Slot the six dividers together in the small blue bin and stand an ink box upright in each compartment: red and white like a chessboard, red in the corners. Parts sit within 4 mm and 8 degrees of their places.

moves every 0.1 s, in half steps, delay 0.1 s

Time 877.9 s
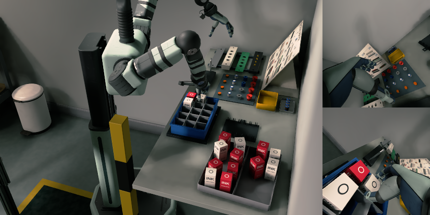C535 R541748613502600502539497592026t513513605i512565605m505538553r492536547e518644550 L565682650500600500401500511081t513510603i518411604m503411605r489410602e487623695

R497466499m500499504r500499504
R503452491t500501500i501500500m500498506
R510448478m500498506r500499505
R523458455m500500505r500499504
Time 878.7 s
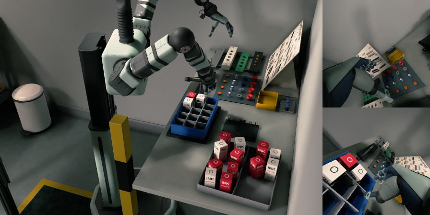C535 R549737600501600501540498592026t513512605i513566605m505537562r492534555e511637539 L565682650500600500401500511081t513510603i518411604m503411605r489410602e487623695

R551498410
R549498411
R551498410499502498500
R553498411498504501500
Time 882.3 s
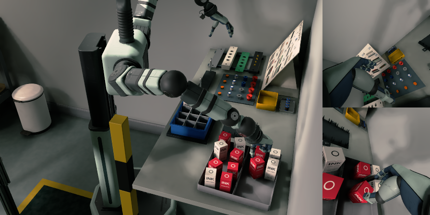C535 R584740500500600500592500540030t513510605i513569605m505536562r492534555e502656500 L565682650500600500401500511081t513510603i518411604m503411605r489410602e487623695

hold
hold
hold
hold
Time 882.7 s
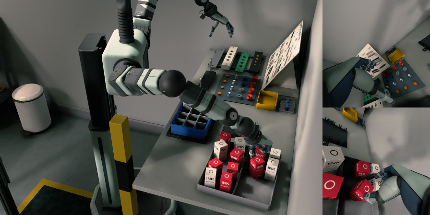C535 R584740499500600500593500538030t513510605i513569605m505536562r492534555e501656500 L565682650500600500401500511081t513510603i518411604m503411605r489410602e487623695

hold
R499498503
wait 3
R495514497
R493530492500502500500
R496536493
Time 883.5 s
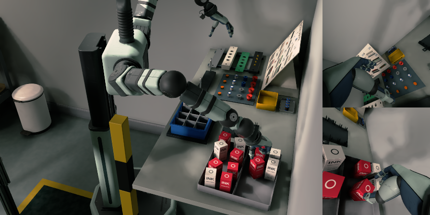C535 R584743499500600500593500538030t513510605i513569605m505536562r492534555e501657500 L565682650500600500401500511081t513510603i518411604m503411605r489410602e487623695

R497532499
R498520501
hold
hold
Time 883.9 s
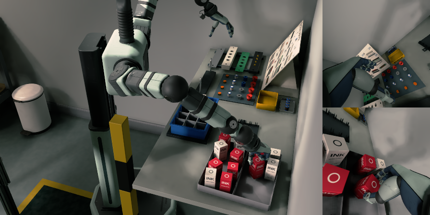C535 R584749498500600500593500537030t513510605i513569605m505536562r492534555e503661499 L565682650500600500401500511081t513510603i518411604m503411605r489410602e487623695

hold
Rt500504500i500496500
Rt500506500i500495500
Ri500495500
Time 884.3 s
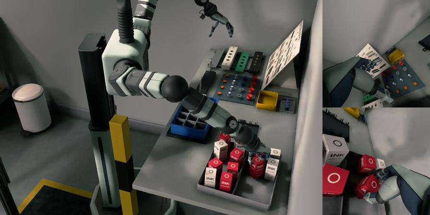C535 R583748498500600500593500537028t513511605i513567605m505536562r492534555e503661499 L565682650500600500401500511081t513510603i518411604m503411605r489410602e487623695

Rt500505500i500495500
Rt500506499i500493499
Rt502523494i503478494m500500498r500500498
Rt503537486i505465486m500500497
Rt504537486i506464485r500500497
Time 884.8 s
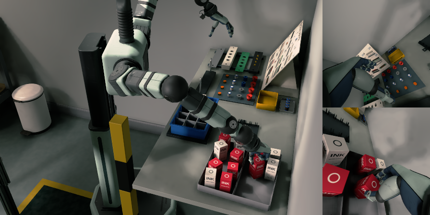C535 R583749498500600500593500537021t513516604i513563605m505536562r492534554e503661499 L565682650500600500401500511081t513510603i518411604m503411605r489410602e487623695

Rt503535487i504465486m500500497
Rt503531490i504469489m500500497r500500498
Rt503525492i504475492r500500498
Rt502519495i502481495m500500497r500500498
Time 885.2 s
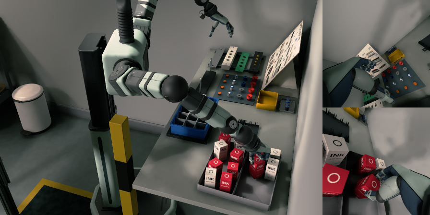C535 R583749498500600500593500537021t512516605i513562605m505537558r492534552e503661499 L565682650500600500401500511081t513510603i518411604m503411605r489410602e487623695

Rt502514497i502486497r500500498
Rt501511498i500489498m500500497r500500498
R496484501t501509499i500491499r500500498
R497462503m500500498r500501498
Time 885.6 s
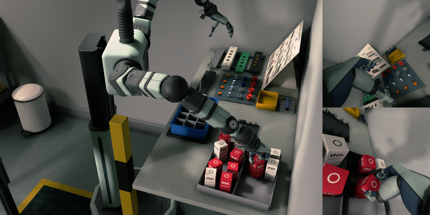C535 R583748498500600500593500537022t513515604i513563605m505537555r492534549e503661499 L565682650500600500401500511081t513510603i518411604m503411605r489410602e487623695

R499436503t501514498i501487498m500501499
R498412501t501516497i502485497m500501499
R497398505r500501499
R495396510498498501500t501514497i502486497
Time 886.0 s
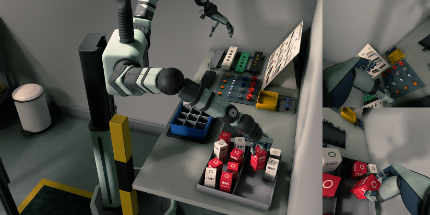C535 R584734498500600500593500537022t513515605i512563605m505537553r492535548e500654500 L565682650500600500401500511081t513510603i518411604m503411605r489410602e487623695

R487414531498494501500t501513497i501487497
R477446566500486500500t501513498r499501500
R471476593500480500500t501514497i502486497
R468492603500478500500t501517497i502484497e492476515
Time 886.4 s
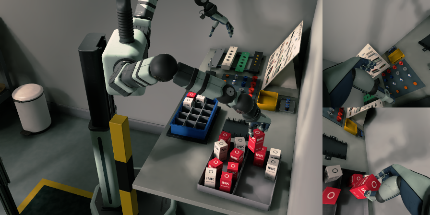C535 R581719508500600500590500543022t513515605i512562605m505538553r491536547e494643503 L565682650500600500401500511081t513510603i518411604m503411605r489410602e487623695

R468498603500478500500t501518496e499482515
R468500603500478500500i502483496e502482520
R468500603500478500500e507482523
R468500603500478500500t501516497i502484497e510484526
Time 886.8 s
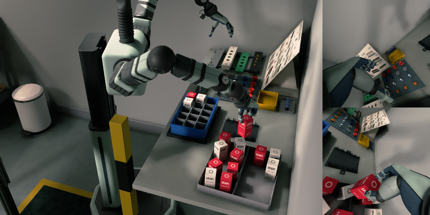C535 R575719530500600500582500557022t513516605i513563605m505538553r491536547e493637507 L565682650500600500401500511081t513510603i518411604m503411605r489410602e487623695

R468500603500478500500t501515497i502485497e514486529
R466500603501478502500
R466500603500478500500t501514497i502486497
R467500601500478500500i501486497
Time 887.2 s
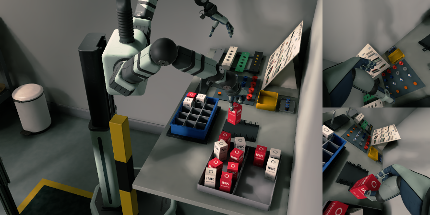C535 R569719552500600500571500570022t513516605i513563606m505538553r491536547e495633513 L565682650500600500401499511081t513510603i518411604m503411605r489410602e487622695

R467500601500478500500
R467500601500478500500t501515497i501485497
R468500603502478499500
R467500601502478499500
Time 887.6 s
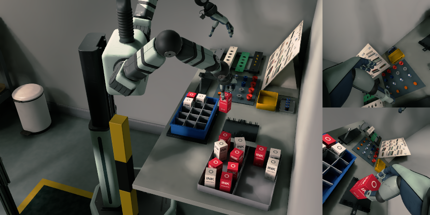C535 R562719575500600499559501581022t513516605i513563606m505538553r491536547e499631522 L565682650500600500401500511081t513510603i518411604m503411605r489410602e487622695

R469500598500478500500
R467502601500478500500
R469506598500480500500
R471514591500480500500t501514497i502486497
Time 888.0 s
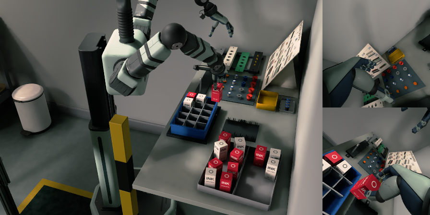C535 R557720594500600499547500588022t513516605i513563606m505538553r491536547e504630534 L565682650500600500401500511081t513510603i518411604m503411605r489410602e487622695

R476528569502486499500e532524540
R488544533502492499500
R496542506
R499528496t501516497i501484496
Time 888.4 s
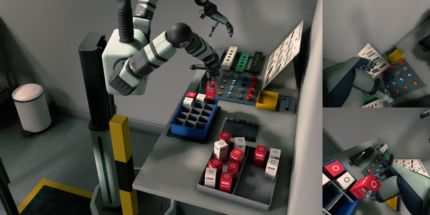C535 R553727609500600499537501593022t513515604i513563606m505538553r491536547e510634543 L565682651500600500401500511081t513510603i518411604m503411605r489410602e487622695

R497514497t501517497i501483496
hold
hold
Rt501516497i502485497
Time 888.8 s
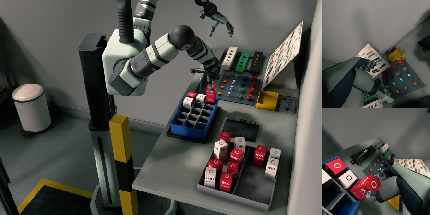C535 R553730609500600500537500593022t513515605i512562605m505538553r491536547e512636544 L565682650500600500401500511081t513510603i518411604m503411605r489410602e487622695

Rt501515497i502486497
Rt501514497i502487497
Rt501513498i502488498
R498498494
Rt501514497i502486497
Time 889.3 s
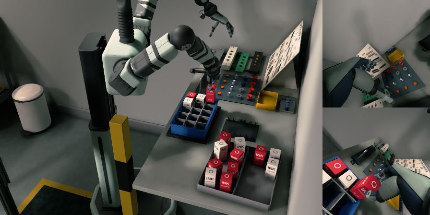C535 R553730609500600500537500593022t513515605i513563605m505538553r491536547e512636544 L565682650500600500401500511081t513510603i518411604m503411605r489410602e487622695

Rt500515497i501485497
Rt501515497
Ri501484497
R497500499i502485497
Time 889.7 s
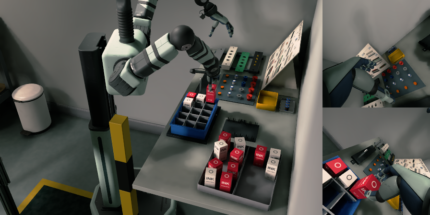C535 R553730609500600500537500593022t513516605i513563605m505538553r491536547e512636544 L565682650500600500401500511081t513510603i518411604m503411605r489410602e487622695

R497504497502502499500
R497506497503504497500t501513497i502487497
R497508497t500512498
R497510497i501488498
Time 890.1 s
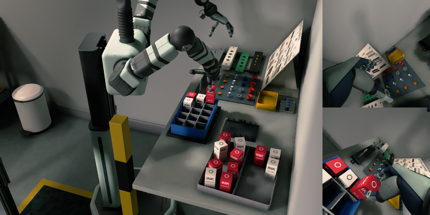C535 R553731608501600501538499593022t513515605i513563606m505538553r491536547e512636543 L565682650500600500401500511081t513510603i518411604m503411605r489410602e487622695

R497510497t501515497i501486497
R497510499t502518496i502483496
R497508499502500499500
hold
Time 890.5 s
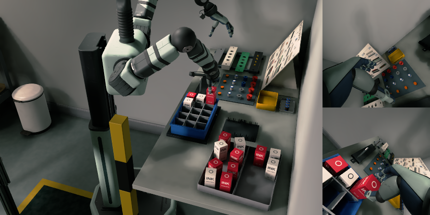C535 R553734608501600501538499592022t512515604i512563605m505538553r491536547e513638543 L565682650500600500401500511081t513510603i518411604m503411605r489410602e487622695

Rt501516497i502484497
hold
hold
R497514499
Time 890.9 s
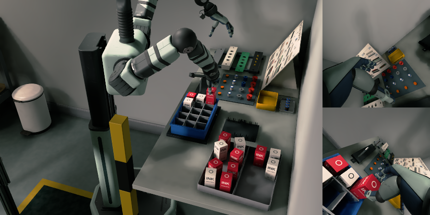C535 R553735608502600502538498592022t513516604i513563606m505538553r491536547e513638543 L565682650500600500401500511081t513510603i518411604m503411605r489410602e487622695

R498532501t501515497i501485496
R498542501t501513498i501487497
R500542500
R499534498
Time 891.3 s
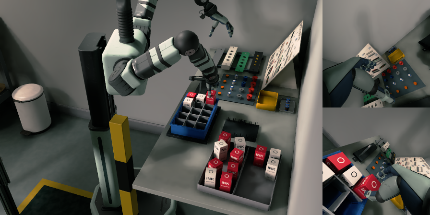C535 R553740608502600502538498592022t513515605i512563605m505538553r491536547e516642544 L565682650500600500401500511081t513510603i518411604m503411605r489410602e487622695

R497522499t501516497i502485497
R497518499
R497516499
hold
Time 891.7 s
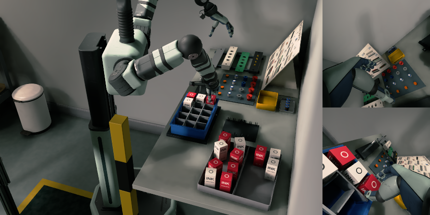C535 R553747608502600502538498592022t513515605i513562605m505538553r491536547e519646545 L565682650500600500401500511081t513510603i518411604m503411605r489410602e487622695

R497500499
hold
hold
R497500499t501508499i501492499
Rt501500500i500499500
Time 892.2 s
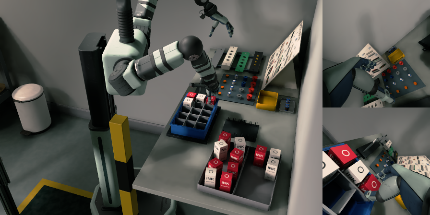C535 R553748609502600502538498592022t513515605i513562605m505538553r491536547e519647545 L565682650500600500401500511081t513510603i518411604m503411605r489410602e487622695

Rt500499500i500501500
R497500497t500499500
Rt500499500i500501500
Rt500499500
Rt500498500i500501500
Ri500501500
R497486499
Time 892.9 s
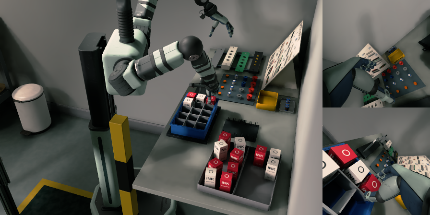C535 R553748608502600502538498592026t513513605i512565606m505538553r491536547e520647545 L565682650500600500401500511081t513510603i518411604m503411605r489410602e487622695

R497466499
R501450491500504500500m500500501r500500501
R507446477500510500500m500499504r500499504
R519458454500518500500t500501500m500500505
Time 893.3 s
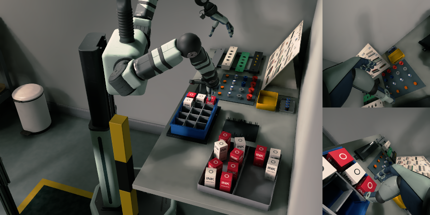C535 R553742608502600502539498592027t513512605i512566606m505538553r491536547e517643544 L566682650500600500401500511081t513510603i518411604m503411605r489410602e487622695

R527478428500528500500m500500505r500499504
R533494414500534500500m500500505r501499504
R536498411500538500500m500499504r501499504
R536498409500538500500e487502452
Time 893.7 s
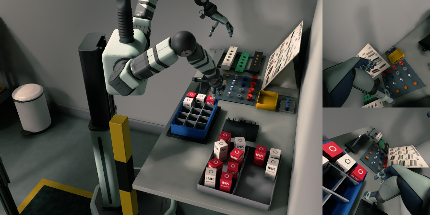C535 R559737595502600501556498583027t513512605i512566606m505537559r491535552e512638536 L565682650500600500401500511081t513510603i518411604m503411605r489410602e487622695

R534498411500536500500m500500502e487504454
R534498411498536501500e487504460
R534498411498538501500r500500501e487504466
R536498411500538500500e488506470
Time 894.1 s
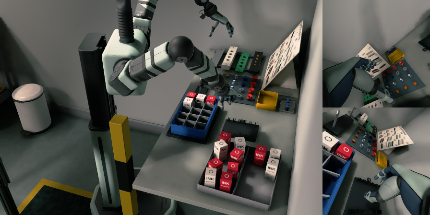C535 R567737575501600501577498564026t513512605i512566606m505536562r492534555e509639526 L565682650500600500401500511081t513510603i518411604m503411605r489410602e487622695

R536498411500536500500
R536498411500536500500
R534498411500538500500
R534498411500538500500
